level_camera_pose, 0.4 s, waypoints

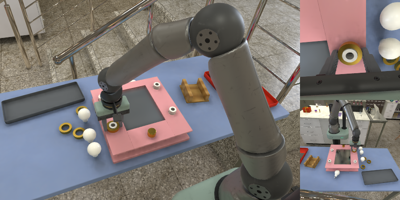R -81 685 534, 0 100 1, -92 0 -39, 47. Base. Camera 1626, 6 71 70, 100 -8 0
R480671384500600501408500461047 B500500500

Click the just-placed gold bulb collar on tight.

R480670384500600500408500461058
